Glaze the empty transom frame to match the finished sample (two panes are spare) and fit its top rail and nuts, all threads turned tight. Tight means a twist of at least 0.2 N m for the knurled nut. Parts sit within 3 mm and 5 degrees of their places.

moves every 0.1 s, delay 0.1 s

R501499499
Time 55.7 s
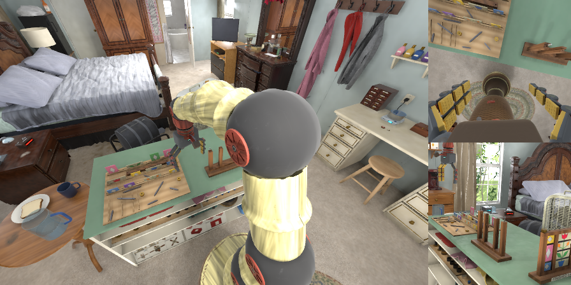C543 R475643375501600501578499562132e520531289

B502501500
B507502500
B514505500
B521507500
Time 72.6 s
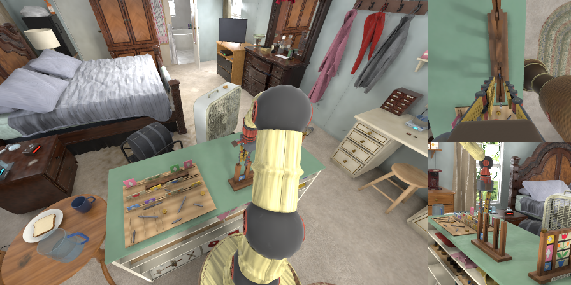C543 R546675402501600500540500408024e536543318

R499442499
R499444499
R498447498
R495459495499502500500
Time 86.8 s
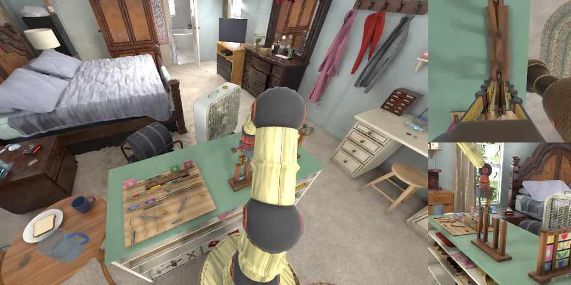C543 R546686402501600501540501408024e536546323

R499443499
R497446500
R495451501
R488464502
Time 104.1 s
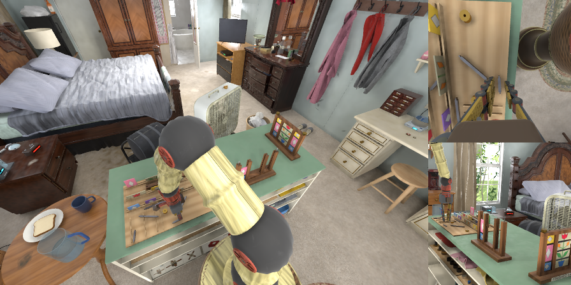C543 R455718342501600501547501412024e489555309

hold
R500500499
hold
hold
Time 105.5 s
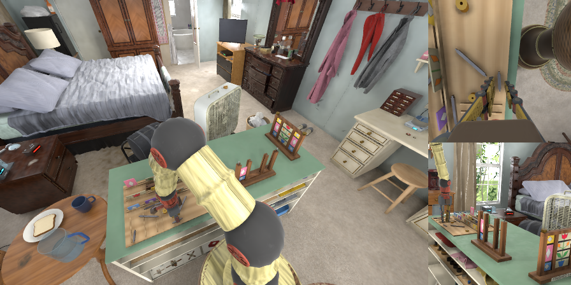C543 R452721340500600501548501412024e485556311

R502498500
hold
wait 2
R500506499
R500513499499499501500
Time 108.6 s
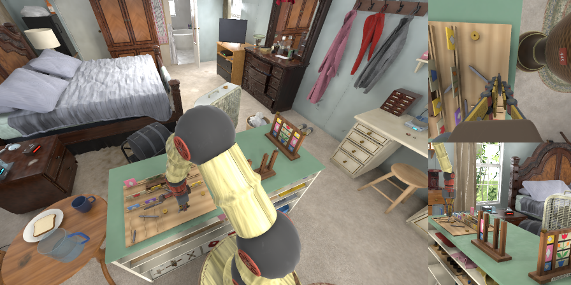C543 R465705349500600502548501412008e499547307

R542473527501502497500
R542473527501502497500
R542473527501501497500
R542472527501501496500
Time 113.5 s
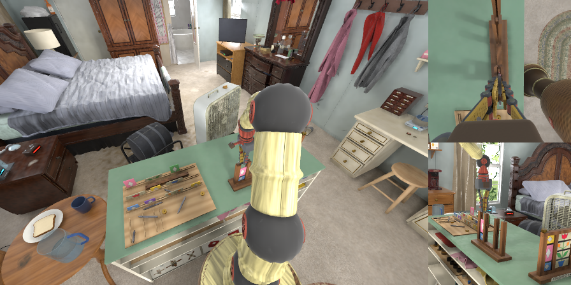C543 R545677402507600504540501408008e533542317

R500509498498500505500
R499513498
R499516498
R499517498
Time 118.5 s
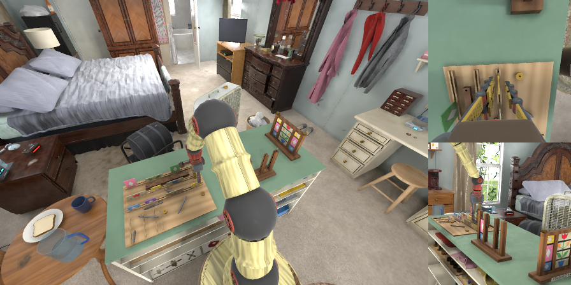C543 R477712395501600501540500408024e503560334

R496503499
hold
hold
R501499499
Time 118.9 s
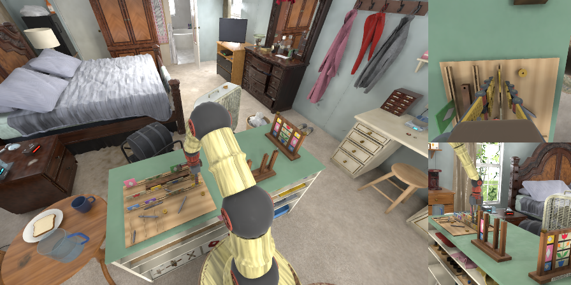C543 R474715395500600501541501409024e501562336

hold
hold
hold
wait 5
R501506500500501500500
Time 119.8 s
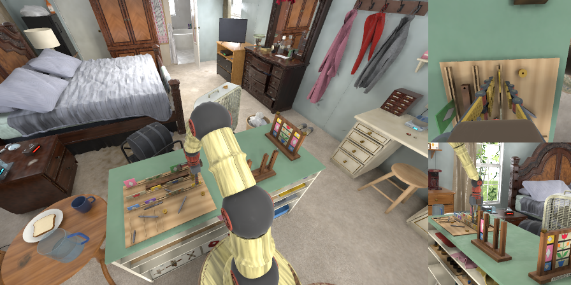C543 R474715395500600501541501409024e501562336

R501512499
R500516499
R500514499
R501508499
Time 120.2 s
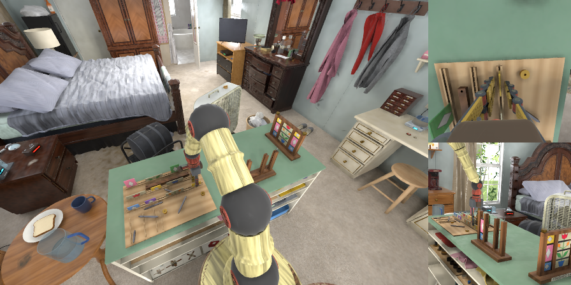C543 R474721395500600500540500408024e500565338

hold
hold
R500498498500500500476
R500499499
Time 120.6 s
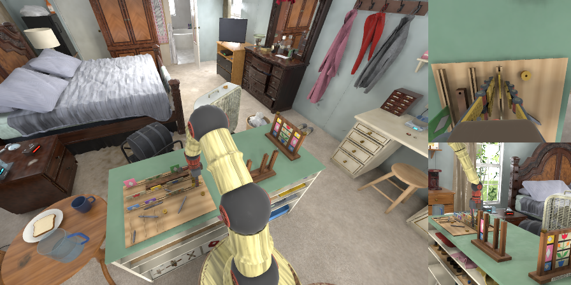C543 R474722395500600501540501408024e499566339

hold
hold
hold
Re495499505
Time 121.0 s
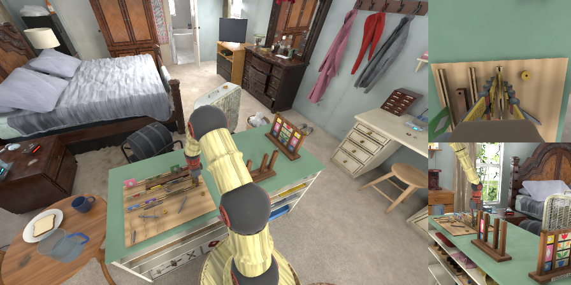C543 R474723395500600500540500408012e499566339

hold
hold
hold
hold
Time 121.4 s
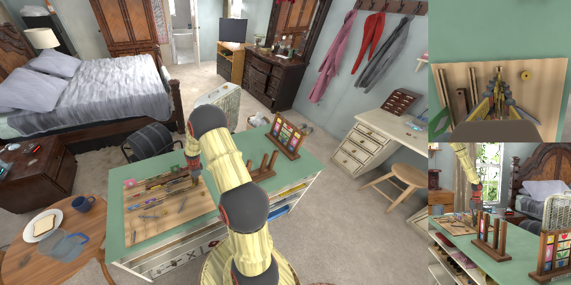C543 R474722395500600500540500408003e499566340

R500493499
R501487499
R502477499
R504470499
R510462500501500499500
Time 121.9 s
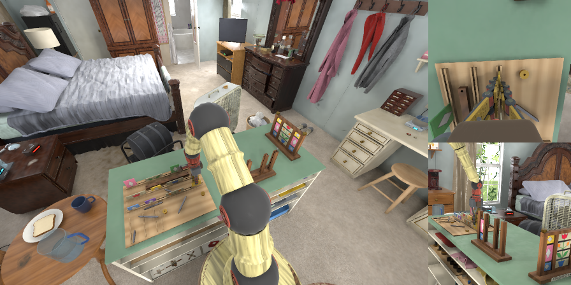C543 R475718395500600501540501408003e500563337

R518458500
R526457502500500498500
R533459503
R538461503500500497500
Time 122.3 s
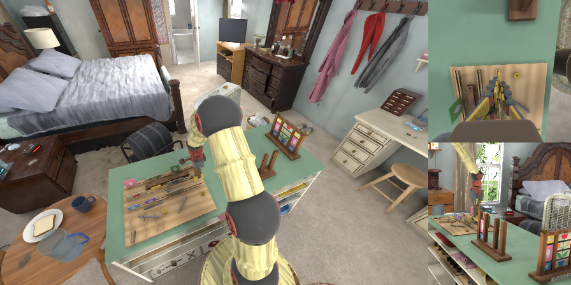C543 R481701396501600502540501408003e507553329

R542462503
R544463503501500497500
R544463503501500497500
R544463503501500496500
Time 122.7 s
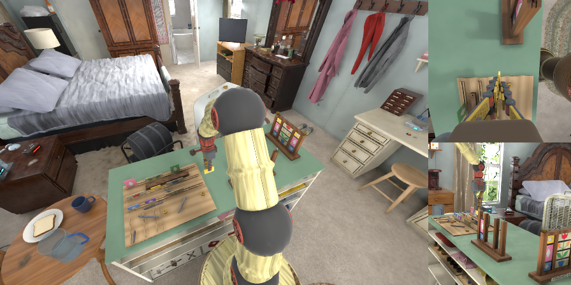C543 R498685397504600503540501408003e516545320

R543462504
R543463504500500496500
R544464504501500496500
R544464504501501496500
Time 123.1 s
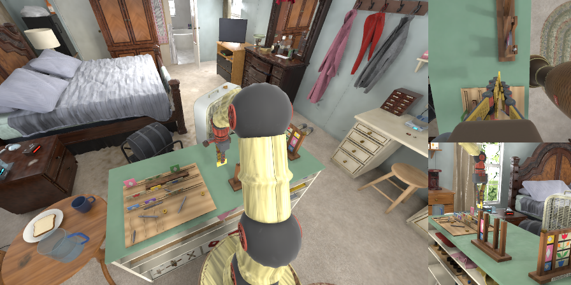C543 R516670399507600504540501408003e524539312

R544466503
R542473503501500497500
R539483503501500497500
R532497502500500497500
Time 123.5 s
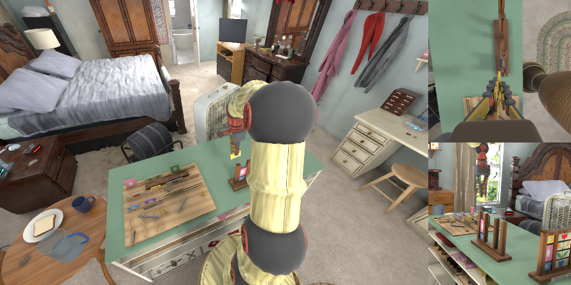C543 R534657401511599506540501408003e529536305

R524509501500500497500
R515520500
R507523499
R502519498
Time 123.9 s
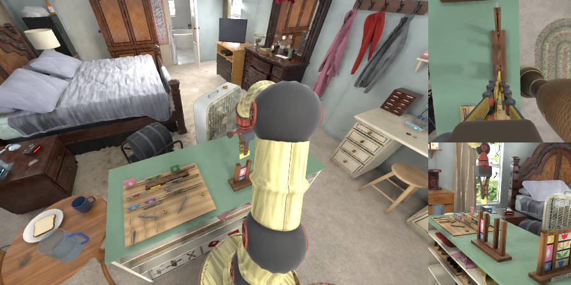C543 R545660402514599506540500408003e531537308

R501512498
R500505498
hold
hold
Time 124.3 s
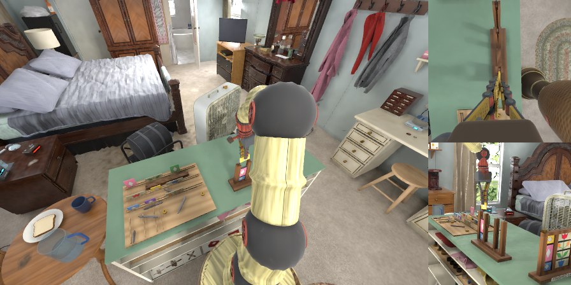C543 R545666402514599506540500408003e532538311

hold
hold
hold
R499498498
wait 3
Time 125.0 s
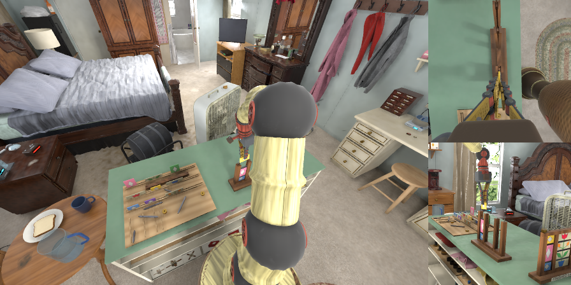C543 R545666402514599506540500408003e532538311

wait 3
R501501498501500500500
R501504498
R501505498501500500500
R500504498
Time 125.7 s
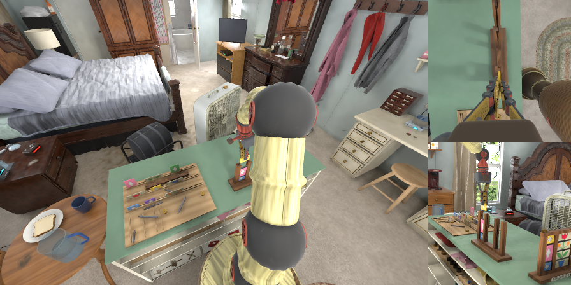C543 R545668402514599507540501408003e532539311

R500504498
R499504498
R499503498
R499501498
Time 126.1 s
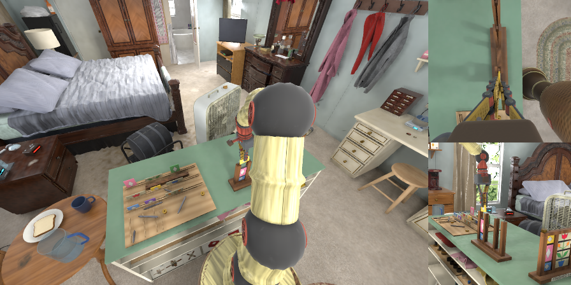C543 R545670402514599507540501408003e532539312

R500500499499500504500
R501501500497500508500
R503502501496499510500
R503504500497500509500
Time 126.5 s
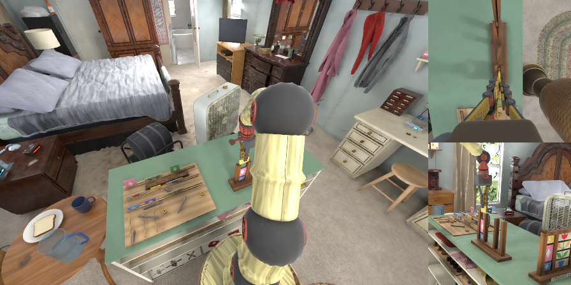C543 R546672402506600504540501408003e533540314

R502510499498500505500
R501516499
R500518499
R500515499
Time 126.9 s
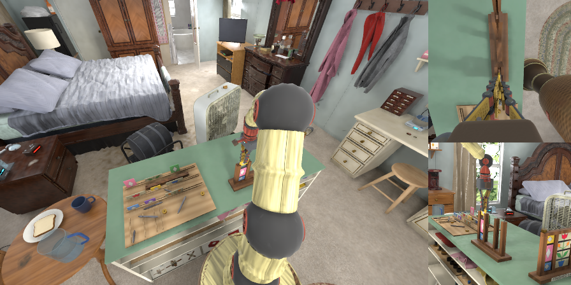C543 R546678402500600501540501408003e536543319

R500508498
hold
hold
hold
hold
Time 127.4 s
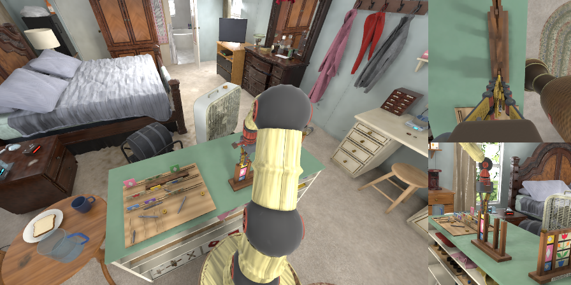C543 R546681402500600501540501408003e536544321

R500499499500500500518
hold
hold
hold
hold
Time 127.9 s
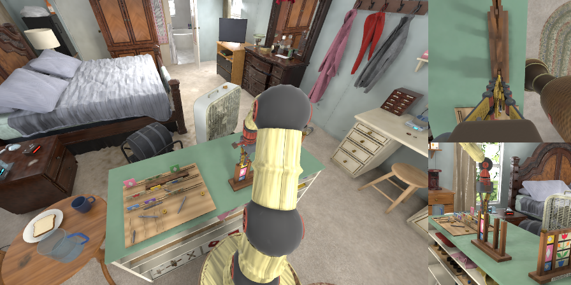C543 R546681402500600501540501408003e536544321

hold
hold
hold
hold
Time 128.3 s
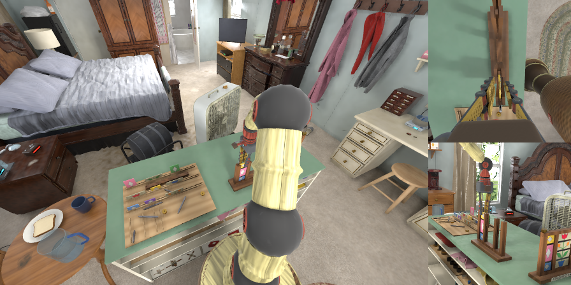C543 R546681402500600501540501408024e536544321

hold
R500493498
R500486498
R500476499
R500468498
R500456499
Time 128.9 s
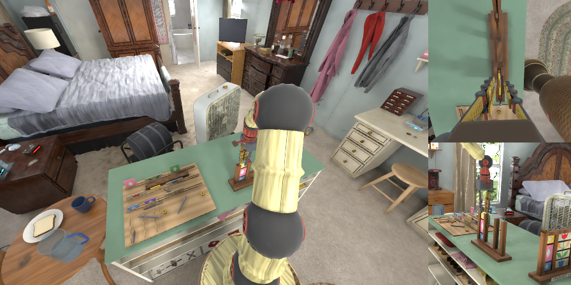C543 R546676402500600501540501408024e536542318

R499449498
R498446499
R497449499
R491459499
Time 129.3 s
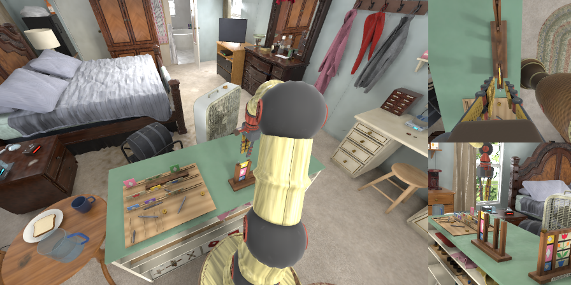C543 R546657402500600502540501408024e534537309

R483474498
R473492498
R466506498
R459520497
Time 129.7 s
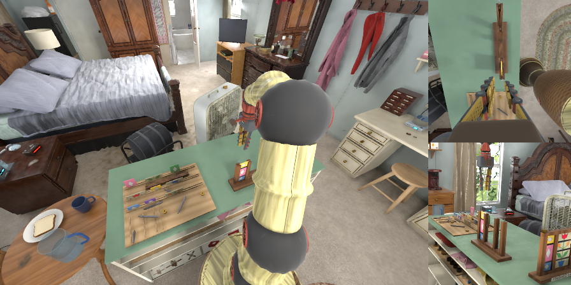C543 R539645403501600502540501408024e532535305

R455527497
R454531496
R454531496
R454531497
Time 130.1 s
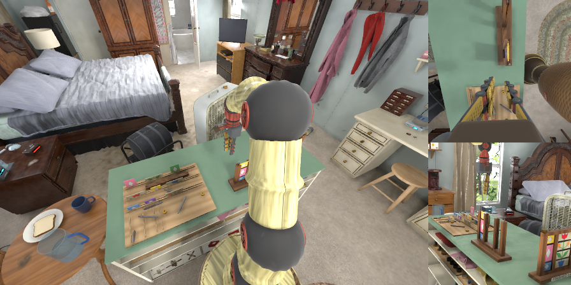C543 R521656402501600501540500408024e527537308

R454531497
R454531498
R453531497
R453531497
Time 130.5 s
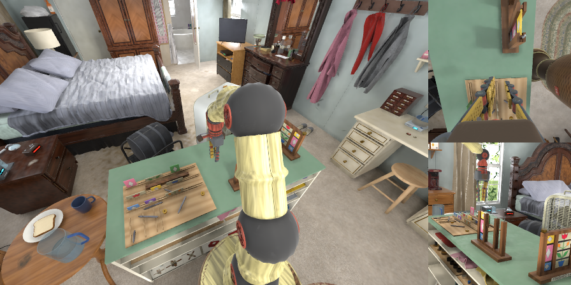C543 R502670401501600501540500408024e520541316

R454531497
R454532497
R454532498
R454531498
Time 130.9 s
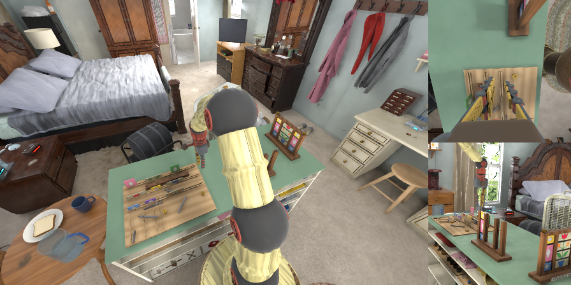C543 R482684401501600501540501408024e510548323

R454531498
R454532497
R454531498
R455530498
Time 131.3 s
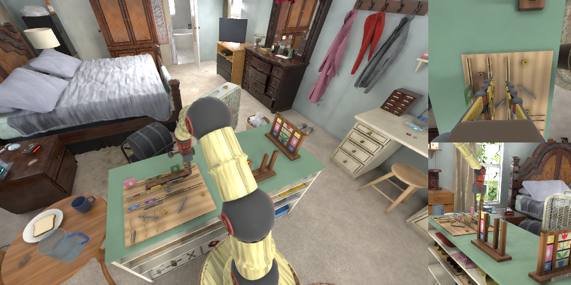C543 R463698400501600501540501408024e498557331

R457529498
R463525499
R471520499
R481513499
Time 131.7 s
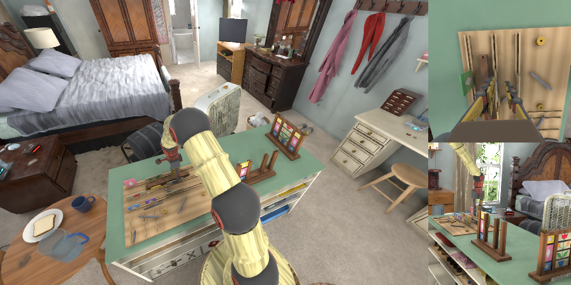C543 R445711399501600501540501408024e487567336

R489507499
R496502500500500501500
hold
R501499500
